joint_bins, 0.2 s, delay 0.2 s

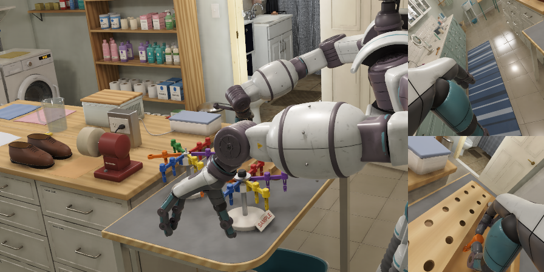R joints 78 61 -88 95 49 -97 130, 641 -515 109, 0 0 -100, -5 -100 0, 5, tips 24 38 132, 27 74 135, 9 54 87. L joints 84 113 -80 123 84 -46 15, 423 601 335, 0 0 -100, -100 0 0, 119, tips 21 14 152, 30 -130 154, 6 -130 154. Torso joints 554. Base. Camera 2 1582 952, 35 -87 -35, -94 -33 -9

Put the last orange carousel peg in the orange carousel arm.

136 119 133 127 129 119 121 0 128 128 128 128 128 128 128 128 127 128 128 128 128 128 128 128 255 128 128 128 128 128 128 128 128 128 128 128 128 128
